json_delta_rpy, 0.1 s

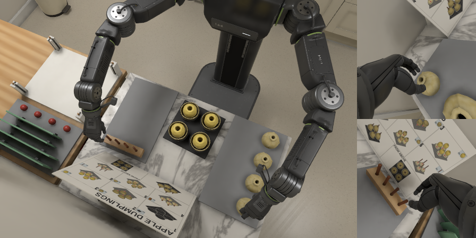R 716 -288 111, 0 0 -100, 94 35 0, 9, tips 13 24 104, 13 55 106, 6 36 62, -9 34 55, -18 33 50. L 711 306 69, 0 0 -100, -94 34 0, 33, tips 12 -16 105, 20 -62 105, 5 -62 105, -8 -34 56, -18 -33 51. Base. Camera 839 145 1017, -31 -20 -93, -44 90 -5

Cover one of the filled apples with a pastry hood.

{"left": {"position": {"x": 0.0, "y": -0.4, "z": -1.7}}}
